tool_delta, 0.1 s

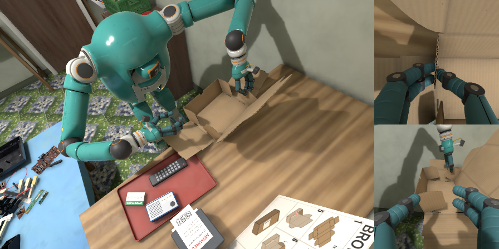R -139 573 440, 76 17 63, 65 -14 -75, 52, tips 0 -35 145, 12 33 146, -12 34 146. L 167 626 589, 22 95 -25, -74 -1 -67, 0, tips 0 6 145, 12 -8 145, -12 -8 147. Base. Camera 1523, -13 81 57, 99 16 0

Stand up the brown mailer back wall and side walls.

R500501500500500500501t500500500i500500500m500500500 L484499510500513500500t500476486i500517492m500521489 B500500500
